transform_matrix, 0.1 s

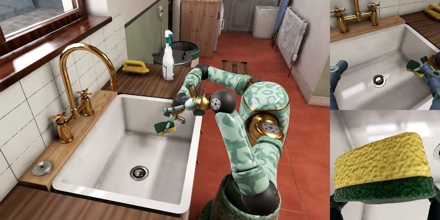R 454 -31 812, 39 0 -92, 0 100 0, 45, tips 0 -26 96, 0 29 97. L 370 231 1129, 79 -46 -41, -50 -86 0, 76, tips 0 44 97, 0 -43 97. Camera 274 828 1523, 17 -80 -57, -98 -21 0
right matrix: -0.921 0.004 0.389 0.454 0.003 1.000 -0.003 -0.031 -0.389 -0.002 -0.921 0.812; gripper: 0.045; thumb: 0.000 -0.026 0.096; index: 0.000 0.029 0.097
left matrix: 0.358 -0.504 0.786 0.370 -0.207 -0.864 -0.460 0.231 0.910 0.002 -0.414 1.129; gripper: 0.076; thumb: 0.000 0.044 0.097; index: 0.000 -0.043 0.097

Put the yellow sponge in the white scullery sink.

right matrix: -0.921 0.004 0.389 0.454 0.003 1.000 -0.003 -0.031 -0.389 -0.001 -0.921 0.812; gripper: 0.031; thumb: 0.000 -0.022 0.096; index: 0.000 0.021 0.096
left matrix: 0.358 -0.504 0.786 0.370 -0.207 -0.864 -0.459 0.231 0.910 0.002 -0.414 1.129; gripper: 0.077; thumb: 0.000 0.045 0.096; index: 0.000 -0.044 0.097
